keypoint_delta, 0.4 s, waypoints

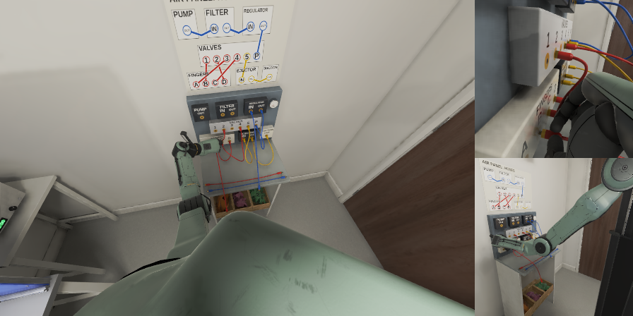R -137 751 682, 10 82 57, 97 -21 14, 0, tips 20 43 129, 24 67 133, 8 54 76, -14 52 67. Base. Head -65 52. Camera 1625, 0 79 62, 100 0 0

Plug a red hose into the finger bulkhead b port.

R497500507494501501502499503t506524485i506475482m500500499r499499500 B500500500 E501500
